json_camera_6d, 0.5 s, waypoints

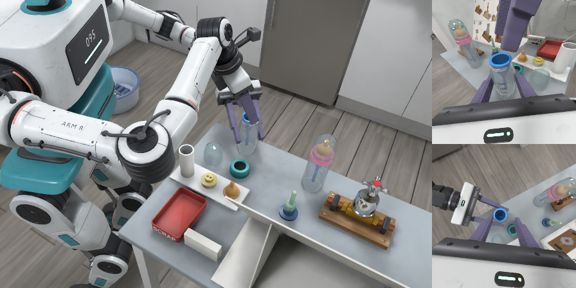R 83 -89 930, 34 54 77, 37 68 -63, 61. L 95 -20 1012, 20 94 -29, -97 15 -18, 57. Base. Camera 773, 2 -70 -72
{"right": {"position": [0.083, -0.089, 0.930], "rotation": [0.863, -0.504, -0.027, 0.375, 0.677, -0.634], "gripper": 0.061}, "left": {"position": [0.095, -0.020, 1.012], "rotation": [0.129, -0.315, -0.940, -0.972, 0.150, -0.183], "gripper": 0.057}, "base": [0.000, 0.000, 0.000]}

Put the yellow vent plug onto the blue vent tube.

{"right": {"position": [0.008, -0.010, 0.878], "rotation": [0.933, -0.305, -0.192, 0.093, 0.719, -0.688], "gripper": 0.044}, "left": {"position": [0.095, -0.020, 1.011], "rotation": [0.129, -0.313, -0.941, -0.971, 0.151, -0.184], "gripper": 0.052}, "base": [0.000, 0.000, 0.000]}
